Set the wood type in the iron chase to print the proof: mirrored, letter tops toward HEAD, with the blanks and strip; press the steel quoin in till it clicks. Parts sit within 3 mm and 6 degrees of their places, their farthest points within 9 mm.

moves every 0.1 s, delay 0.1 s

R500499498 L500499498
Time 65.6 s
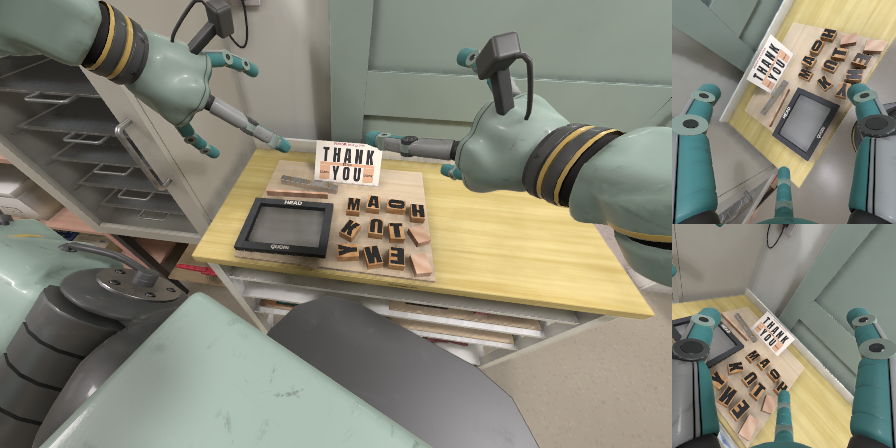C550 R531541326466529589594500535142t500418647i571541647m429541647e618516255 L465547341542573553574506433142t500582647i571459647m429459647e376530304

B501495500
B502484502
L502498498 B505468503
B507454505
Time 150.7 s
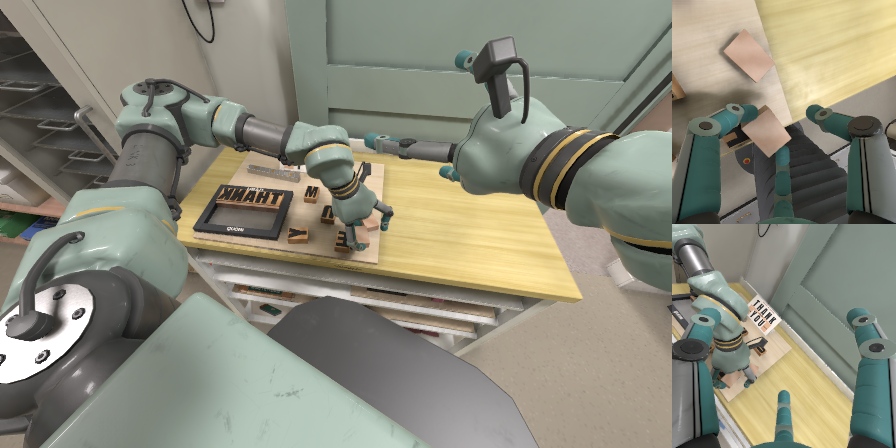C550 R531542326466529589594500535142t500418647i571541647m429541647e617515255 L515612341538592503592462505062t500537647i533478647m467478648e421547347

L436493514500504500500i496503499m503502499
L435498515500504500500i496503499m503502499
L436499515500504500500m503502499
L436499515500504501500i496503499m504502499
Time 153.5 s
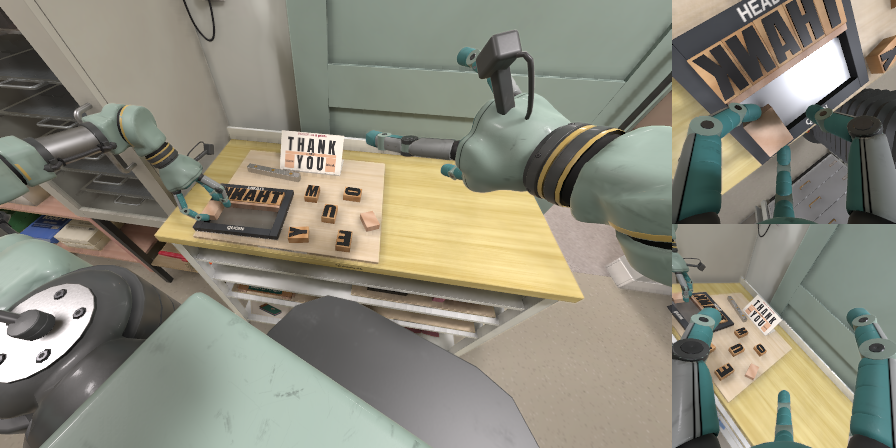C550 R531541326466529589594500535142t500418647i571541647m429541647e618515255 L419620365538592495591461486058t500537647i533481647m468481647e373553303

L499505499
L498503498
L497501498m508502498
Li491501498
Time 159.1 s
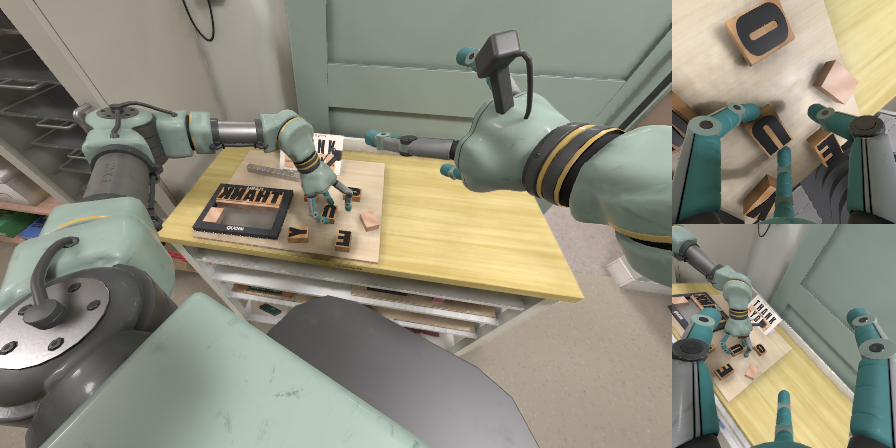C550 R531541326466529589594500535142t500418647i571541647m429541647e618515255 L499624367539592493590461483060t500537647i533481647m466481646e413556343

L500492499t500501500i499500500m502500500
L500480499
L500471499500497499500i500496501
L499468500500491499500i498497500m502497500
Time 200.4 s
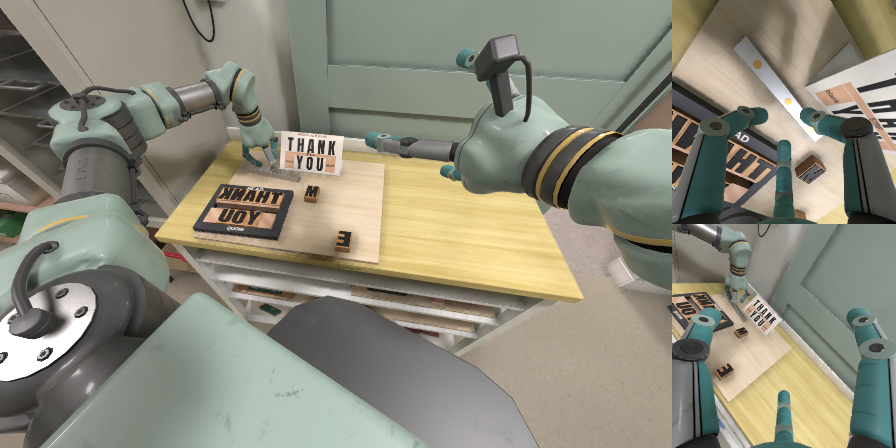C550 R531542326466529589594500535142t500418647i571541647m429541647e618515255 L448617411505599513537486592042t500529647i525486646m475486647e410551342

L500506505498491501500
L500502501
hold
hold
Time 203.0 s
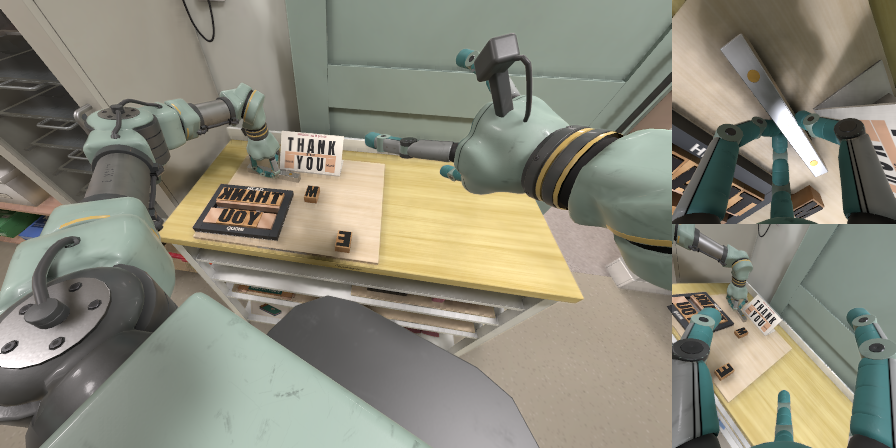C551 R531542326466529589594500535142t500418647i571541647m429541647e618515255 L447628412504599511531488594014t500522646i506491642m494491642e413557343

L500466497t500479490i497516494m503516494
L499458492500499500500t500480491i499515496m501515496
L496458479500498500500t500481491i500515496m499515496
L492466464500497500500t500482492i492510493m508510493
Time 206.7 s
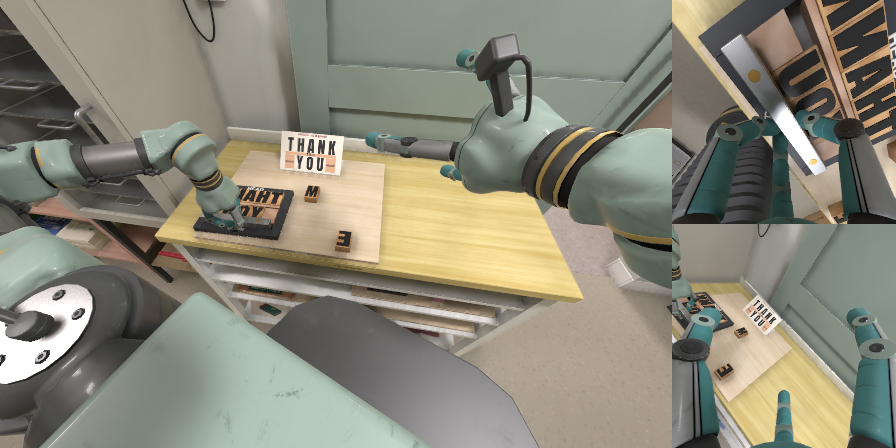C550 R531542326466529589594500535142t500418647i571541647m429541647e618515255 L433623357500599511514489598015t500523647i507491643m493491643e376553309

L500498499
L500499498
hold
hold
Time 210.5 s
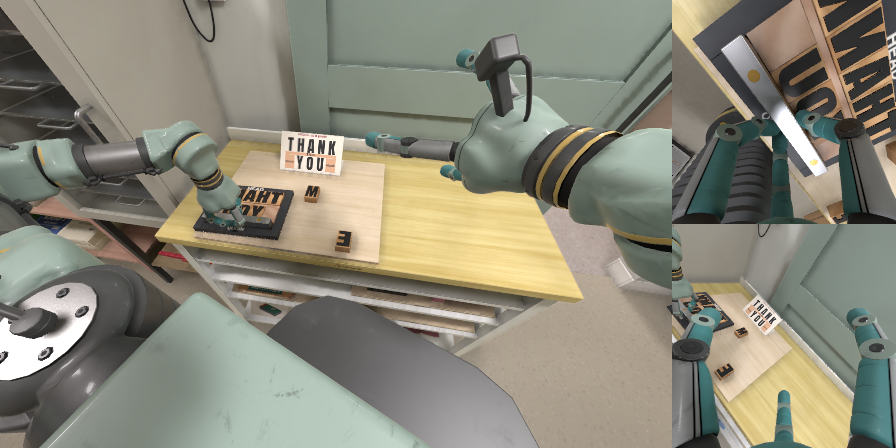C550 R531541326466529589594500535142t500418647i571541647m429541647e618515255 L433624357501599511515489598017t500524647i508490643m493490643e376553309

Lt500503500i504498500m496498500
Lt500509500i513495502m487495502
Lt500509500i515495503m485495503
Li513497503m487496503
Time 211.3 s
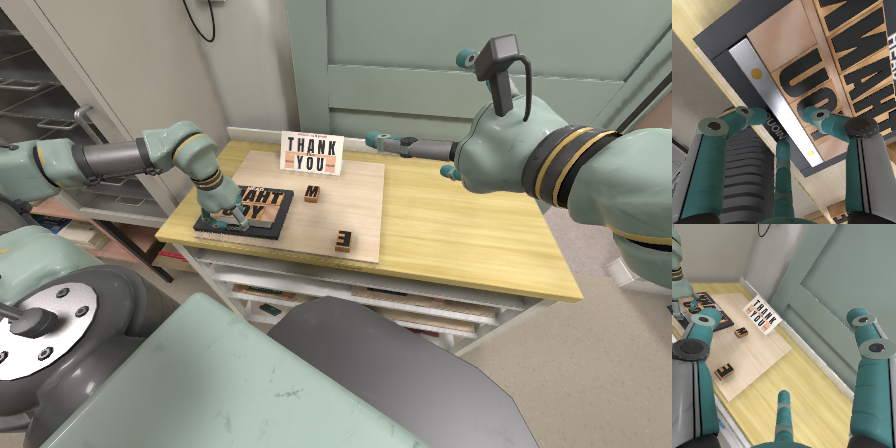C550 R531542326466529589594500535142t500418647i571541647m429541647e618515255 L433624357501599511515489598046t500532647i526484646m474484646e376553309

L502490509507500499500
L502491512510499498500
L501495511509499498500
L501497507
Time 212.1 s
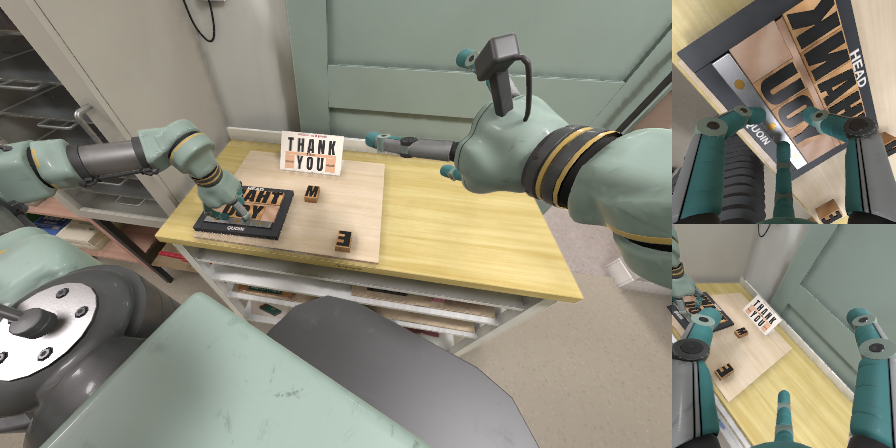C550 R531542326466529589594500535142t500418647i571541647m429541647e618515255 L434621362503597522513478597047t500532646i527484646m473484646e375553308

L500501498
L500504498
L500507499
L501508499
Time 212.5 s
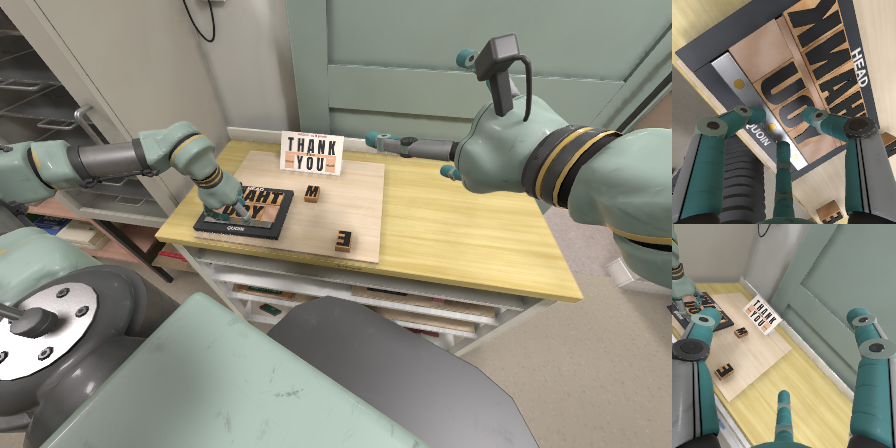C550 R531542326466529589594500535142t500418647i571541647m429541647e618515255 L434623362503597522513478597047t500532646i527484646m473484646e376553308

L501508499
L500511499m499500501
L500513500i500499501
L499515500i499499502m498499502
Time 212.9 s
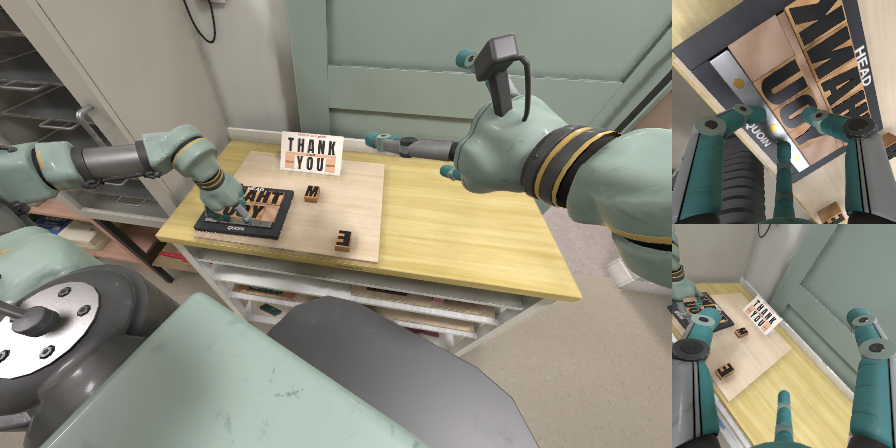C550 R531541326466529589594500535142t500418647i571541647m429541647e618515257 L434623363503597522514477596046t500532646i528486645m474486645e376553310

L499515501i499498503
Li499497503m497497503
L499509502i498496504m497496504
L499504502i498495504m496495504
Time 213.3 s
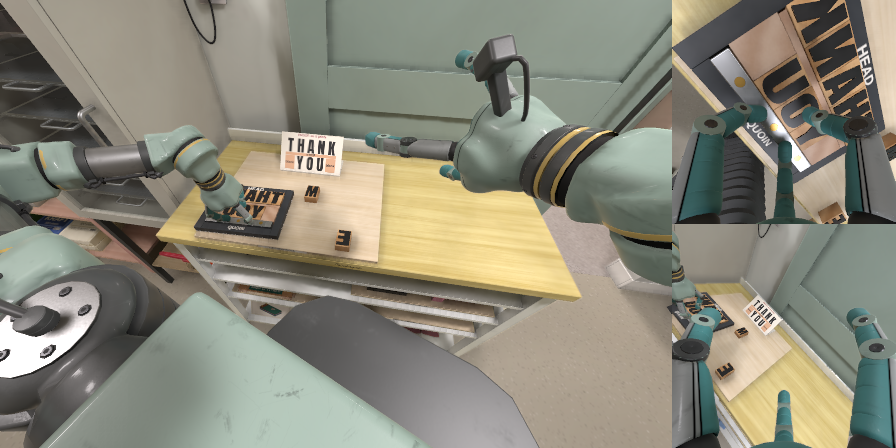C550 R531542327466529590594500535142t500418647i571541647m429541647e618516257 L434623363503598522514478597045t500532646i528487645m474487645e376553311

L499499502m496495504
L499496501i498495503m495495504
L499495499
L500494498
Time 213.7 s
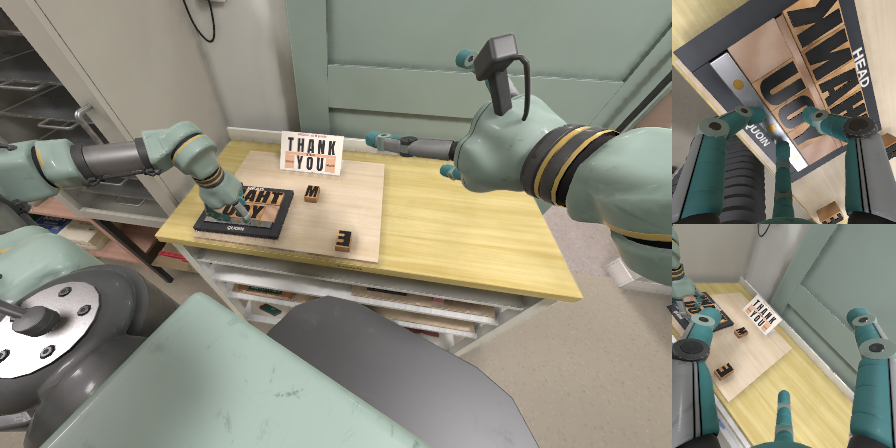C550 R531542326466529589594500535142t500418647i571541647m429541647e618515255 L434622362503598522514478597047t500532646i526483648m473482648e376553309

Li501499501
Li501501499m497500500
Li501502498m501502498
Li501502498m503503497
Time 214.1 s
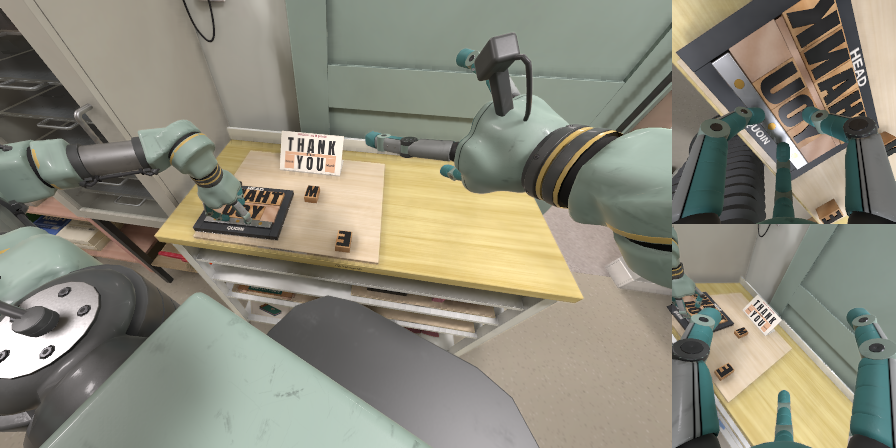C550 R531541326466529589594500535142t500418647i571541647m429541647e618515255 L434621362503597522513478597049t500532646i527483647m471483648e375553308

hold
L500496499t500504500i504499499m498499499
L500488498501500500500t500511500i510495500m490495500
L500476497503501500500m491495500
L499464493507501499500
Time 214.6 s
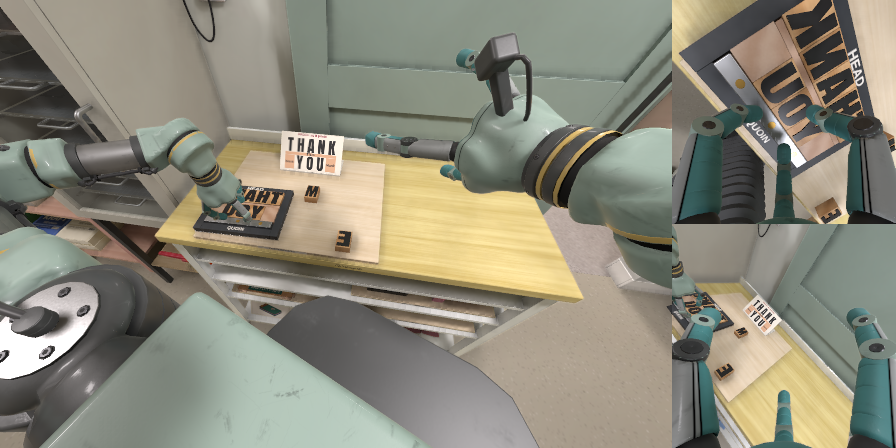C550 R531541326466529589594500535142t500418647i571541647m429541647e618515255 L434618362503597523514477596064t500541647i534480647m466481647e375552307

L499456489510500499500e490503480
L498456486511500498500e491505478
L499463487510500499500
L499476491507500499500
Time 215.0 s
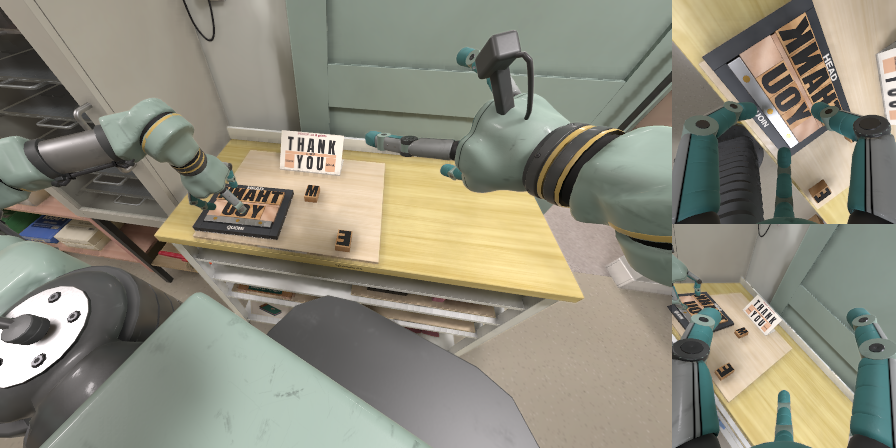C550 R531541326466529589594500535142t500418647i571541647m429541647e618515255 L433604359505594534513465593069t500543646i537479647m463479647e371553300

L500488496
hold
hold
hold
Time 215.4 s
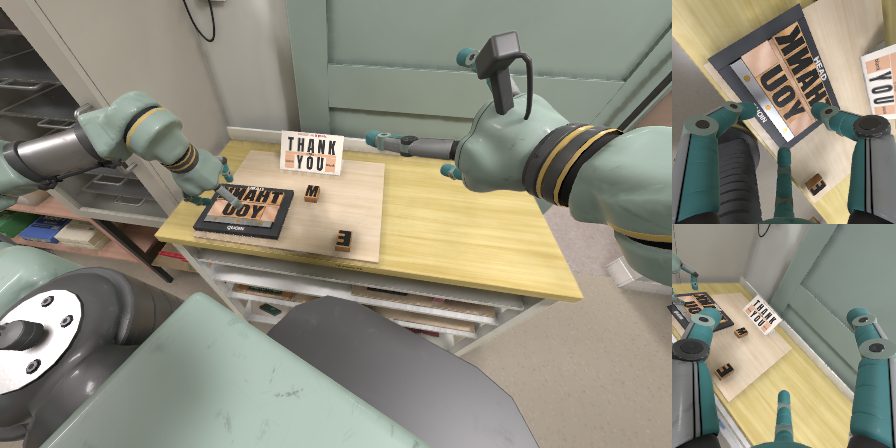C550 R531541326466529589594500535142t500418647i571541647m429541647e618515255 L433601358505593537513462592069t500543646i537479647m463479647e371553299

hold
hold
hold
hold
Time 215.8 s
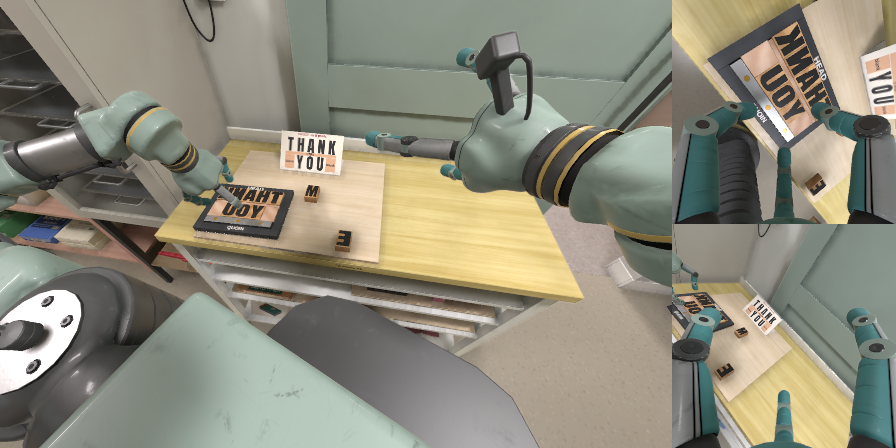C550 R531541326466529589594500535142t500418647i571541647m429541647e618515255 L433601358505593537513462592069t500543646i537479647m463479647e371553299

hold
hold
hold
hold
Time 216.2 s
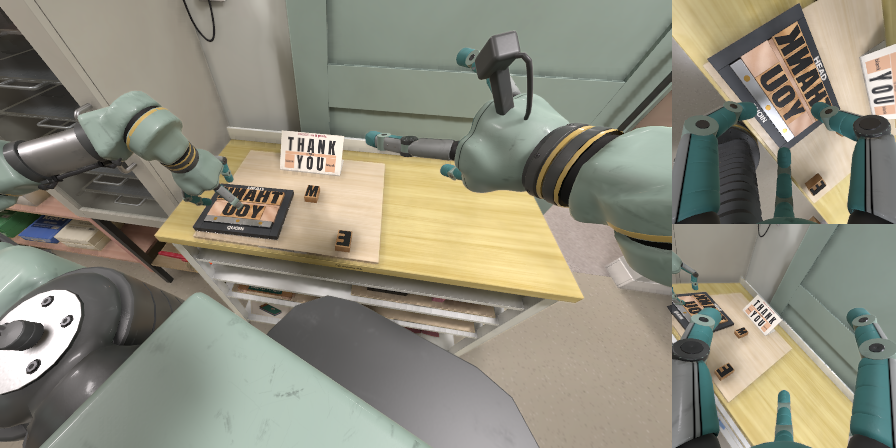C550 R531541326466529589594500535142t500418647i571541647m429541647e618515255 L433601358505593537513462592069t500543646i537479647m463479647e371553299

done
